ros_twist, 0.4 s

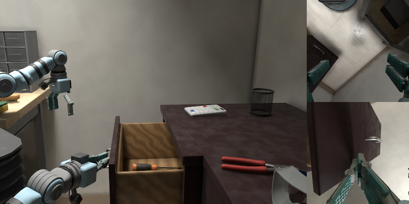R 430 -206 176, 95 26 -18, -26 96 0, 0. L 551 213 219, 0 0 -100, 0 100 0, 120. Camera -46 -790 554, 74 62 -25, 64 -77 1

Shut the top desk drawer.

right_twist: {linear: {x: 0.151, y: -0.148, z: 0.000}, angular: {x: -0.02, y: 0.03, z: -0.01}}
right_gripper: {position: 0.000}
left_twist: {linear: {x: 0.001, y: 0.000, z: 0.000}, angular: {x: 0.00, y: 0.00, z: 0.00}}
left_gripper: {position: 0.120}
